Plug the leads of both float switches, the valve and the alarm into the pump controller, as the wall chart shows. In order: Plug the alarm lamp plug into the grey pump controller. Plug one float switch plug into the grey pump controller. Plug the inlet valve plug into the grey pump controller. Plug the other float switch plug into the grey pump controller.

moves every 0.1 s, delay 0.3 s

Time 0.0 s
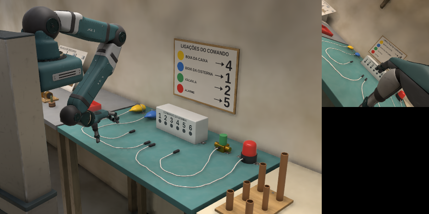C518 R449645616525588540554453570096t515488623i521606624m504606625e459549623

hold
B500500498
B500500494
B500500488
B500500482
B500500476
B500500469
B500500463
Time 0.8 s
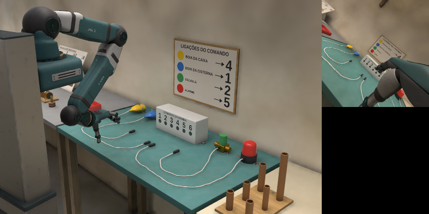C518 R451645614526588540556453568096t515488623i521606624m504606625e461549621

B500500458
B500500453
R501500499 B500500448
B500500442
B500500438
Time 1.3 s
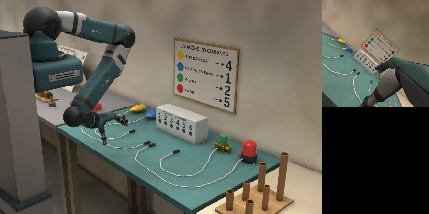C518 R460645607532588536564453560096t515488623i521606624m504606625e471549613

B500500433
B500500429
B500500426
B500500423
R500500500500500500500 B500500419
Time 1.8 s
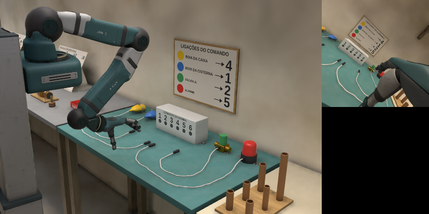C518 R473646592539588527576453544096t515488623i521606624m504606625e486549595

B500500416
B500500414
B500500412
B500500411
B500500409
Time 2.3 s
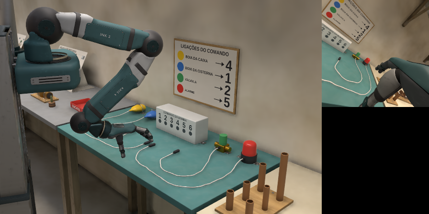C518 R484646570545588515586453520096t515488623i521606624m504606625e497549569

R500500499 B500500409
B500500409
B500500409
B500500410
B500500411
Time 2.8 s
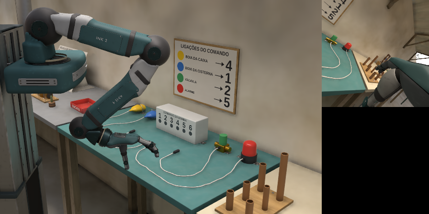C518 R489646542548588500588453492096t515488623i521606624m504606625e500549537

B500500412
B500500414
B500500417
B500500419
B500500422
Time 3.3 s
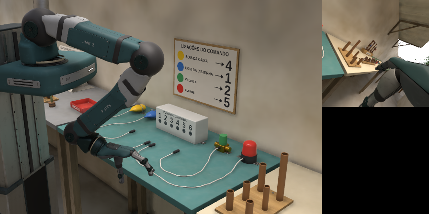C518 R484646515545588485581453465096t515488623i521606624m504606625e494550507

B500500426
B500500430
B500500434
B500500438
B500500443
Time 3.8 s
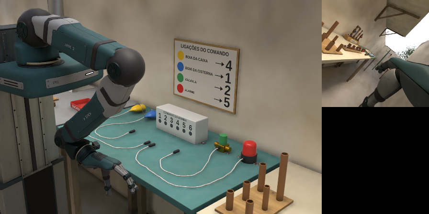C518 R473646494539588473568453444096t515488623i521606624m504606625e481550484

B500500449
R500500501 B500500454
B500500459
B500500465
B500500471
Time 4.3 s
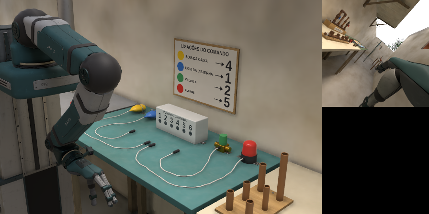C518 R462646481533588466556453432096t515488623i521606624m504606625e467550469

B500500476
B500500482
R501499500 B500500489
hold
B502500504
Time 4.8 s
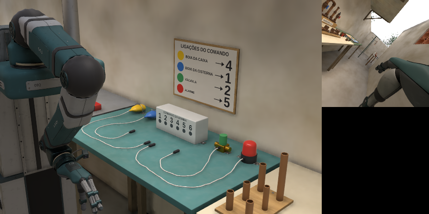C518 R456646476530588463549453427096t515488623i521606624m504606625e461550464

B505500514
B510500526
R501501500500500500500 B514500537
B518501548
B521501557
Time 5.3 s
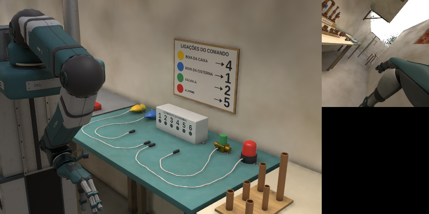C518 R458645475531588464550453428096t515488623i521606624m504606625e461549463

B525501565
B528502571
R501500500 B530502578
B531502581
B532503583
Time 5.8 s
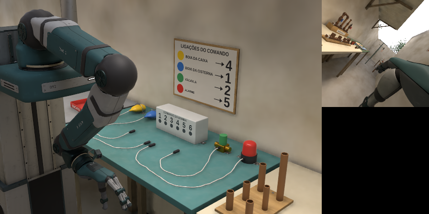C518 R479645480538588471565452440096t515488623i521606624m504606625e486550469

R500500501500500500500 B532503584
B532503583
R500500500 B531502579
B530502576
B528502572
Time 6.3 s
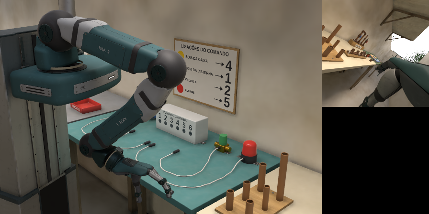C518 R505646493545588484579453462096t515488623i521606624m504606625e515550485

B525502566
B522502557
B518501547
B514501537
B510501527
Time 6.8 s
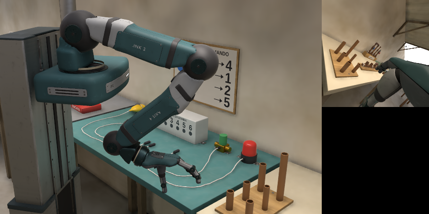C518 R523646510547588495586453483096t515488623i521606624m504606625e535550504

B506501516
R499500499
hold
hold
hold
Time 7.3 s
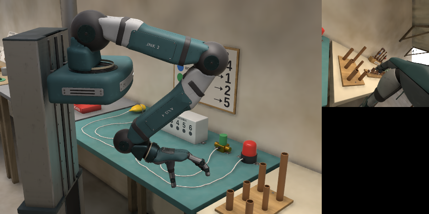C518 R529646516548588499587453490096t515488623i521606624m504606625e540550511

R501500500
hold
hold
hold
Ri499500500m500496500
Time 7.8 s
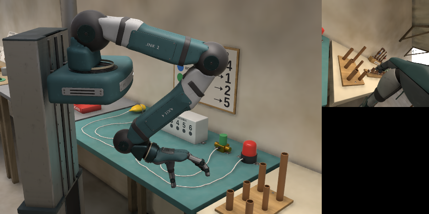C518 R528646516548588499587453490096t515488623i521606624m504606625e540550511

Ri497500500m500476497
Ri496500500m501450480
Ri495500500m502446456
Rm502466457
Rm501488474
hold
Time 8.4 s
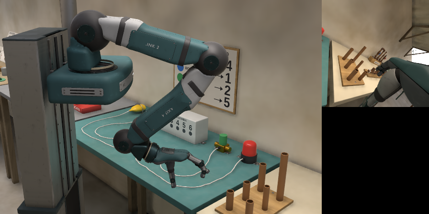C518 R528646516548588499587453490083t515488623i518605624m505566614e540550511

Rm500499495
Rt500501501i500498501
R501500501500499500500t500512501i500483499
R502500504499498500500
R505500511497494500500t500512501i500487495
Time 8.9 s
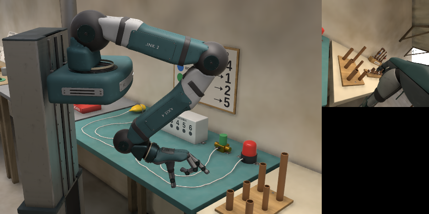C518 R528646516548588499587453490072t515488623i515605624m506544576e540550511

R509500520495489501500t500507499i501487483
R513500528494485501500t500504498i501489485
R515501533492483500500t500506493i501491490
R515501536492482500500t501511485i501492497
R515500538492482499500t500511484i500495500
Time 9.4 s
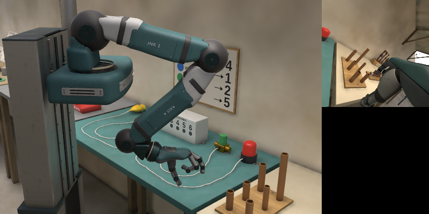C518 R531646522547588500588453502044t515503625i516579613m506544575e541546520

R514500540492482499500t500510488i500495500
R513501541491482499500t500510495i500498500
R512501543491482498500t500504500
R510501544492482498500t500500499i501496499m500500499
R508501546492482498500t501501499i500499500
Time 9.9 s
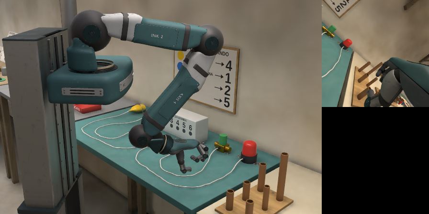C518 R539646541548588501582455536024t516518607i517570608m506544575e539538541

R505502547492482497500t501503499
R501502549492482497500t501504500i500502500
R498502550492482496500t500502499i500498499
R495502551493482496500t500501500i500501500m500500501
R492503551493482496500
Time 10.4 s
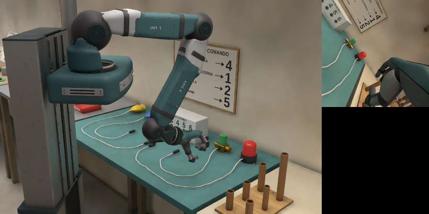C518 R543647564552586503563459566018t517523606i517568608m506544574e532531559

R489503551493482496500
R487503552493482495500
R483503552494482495500
R479504552494482494500
R475504551494482494500
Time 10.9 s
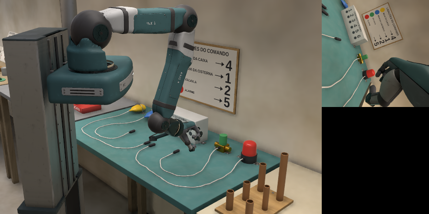C518 R541648587556583508539466585017t517525606i517569608m506544575e522528572

R472504550494482494500
R469504549495482494500
R467504548495483494500
R465505546496483494500
R463505546496483493500
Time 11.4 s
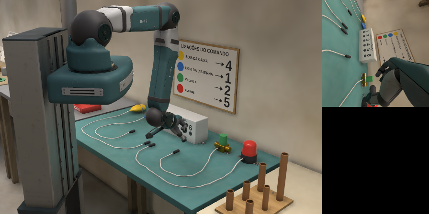C518 R530650616561577518503475597017t517525606i517569608m506544575e504527588

R462505544496483493500
R461505543496484493500
R461505542497485494500
R462504540497486494500
R466504534498488494500
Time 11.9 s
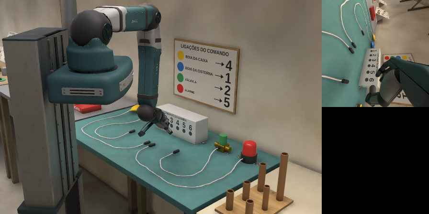C518 R512653639564571531472484595017t517525606i517569608m506544575e488529597

R472503526498490495500
R480502517499493497500
R489500510
R494500504
hold
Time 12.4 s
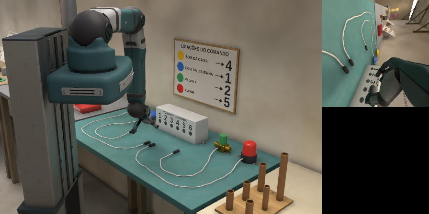C518 R496655657563566541451493587017t517525606i517569608m506544575e477532600

hold
R500500500
hold
hold
hold
Re499500501
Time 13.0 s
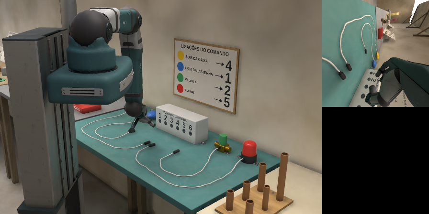C518 R494655659562566542449492586017t517525606i517569608m506544575e476532601

R500499500e500499501
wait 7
Re499500501
hold
hold
hold
hold
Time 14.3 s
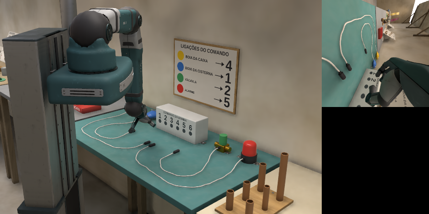C518 R494655659562566542449492586017t517525606i517569608m506544575e476532601

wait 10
R500496499 B500500500
R500490499
R499476498499500501500
R499463497498500501500
R499452497497500501500
R499448496497501502500
R499446496497501502500
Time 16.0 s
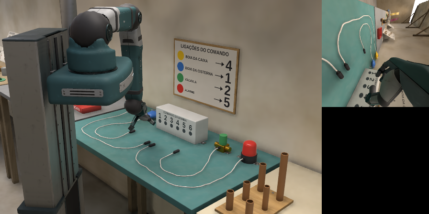C518 R494648658562566542450493586017t517525606i517569608m506544575e475523600

R500447496
R500448496497501501500
R500451496497501502500
R500459497
R500469498498500501500
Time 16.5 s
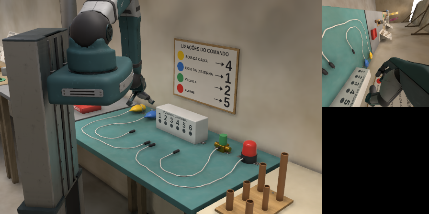C518 R493622656561570539450495587017t517525606i517569608m506544575e474495593

R501482499
R501491499
R501497499500500500500
hold
hold
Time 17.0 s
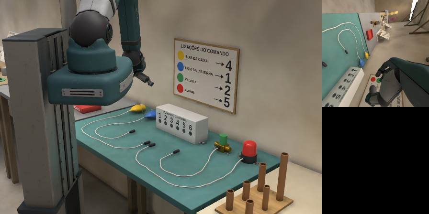C518 R493606655559572536451497587017t517525606i517569608m506544575e472482585

hold
R500502500
R500506500e500506500
R500511500e500511499
R500515500e500516499
R500519500e500519500
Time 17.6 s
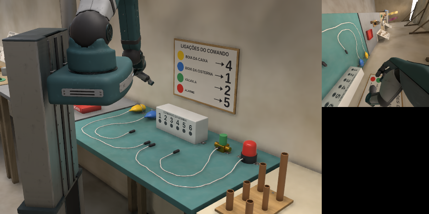C518 R493606655560572536451497587017t517525606i517569608m506544575e472483585

R500523500e500523501
R500527500e501526502
R500527500e501526502
R500525499e500525502
R500521499e500521500
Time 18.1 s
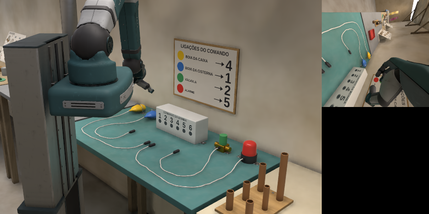C518 R493617655560572536451497587017t517525606i517569608m506544575e472493586

R500521499e500521500
R500522500e500522500
R500521500e500522499
R500521500e500522499
R500522500e500522500
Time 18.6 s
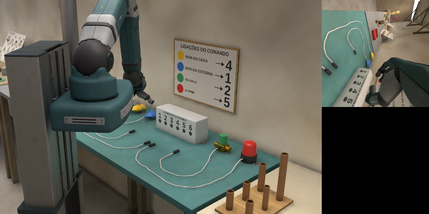C518 R493629655560572536451497587017t517525606i517569608m506544575e472505586

R500522500e500522500
R500522500e500522500
R500522499e500522500
R500522499e500522501
R500520500e500520500
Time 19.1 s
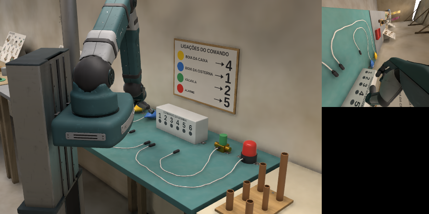C518 R493641655560572536451497587017t517525606i517569608m506544575e472517586

R500520500e500521500
R500520500e500520499
R500521499e500521500
R500521500e500521500
R500521500e500522500
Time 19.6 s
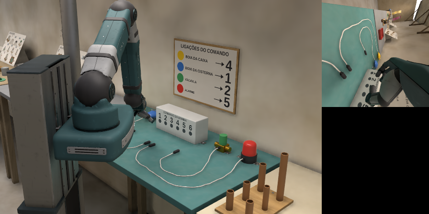C518 R493651655560572536451497587017t517525606i517569608m506544575e472528586

R500522500e500522500
R500521499e500521499
R500521500e500522500
R500521500e500521500
R500521500e500521500
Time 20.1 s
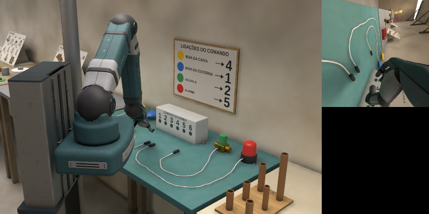C518 R493663655560572536451497587017t517525606i517569608m506544575e472539586

R500520499e500520499
R500517500e499518498
R500513500e499515497
R500509500e499510498
hold
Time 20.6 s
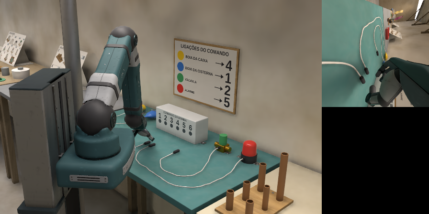C518 R493673655560572536451497587017t517525606i517569608m506544575e472549586

hold
hold
hold
hold
R501504500
R502508501
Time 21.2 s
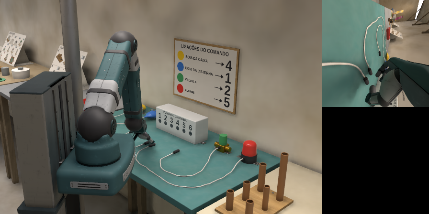C518 R493675655560572536451497587017t517525606i517569608m506544575e472552585

R502513501
R502516501500500500500
R502517501
R501516501
R500511500
R500506500
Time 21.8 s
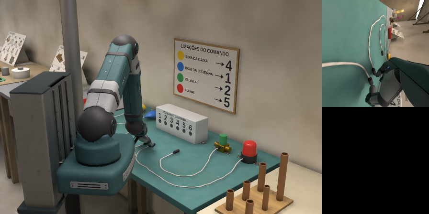C518 R494681655560572535451498587017t517525606i517569608m506544575e473557589

R502502498501501500500
R504501495
R506501492500502500500
R506501491
R506501492500502500500
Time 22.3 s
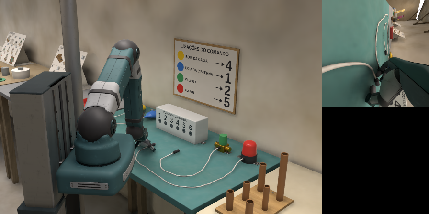C518 R494685655560572536452497588017t517525606i517569608m506544575e474560590

R506501493t501499501
R503501498
R500500503
R501500508t502499501
R504500511501501501500
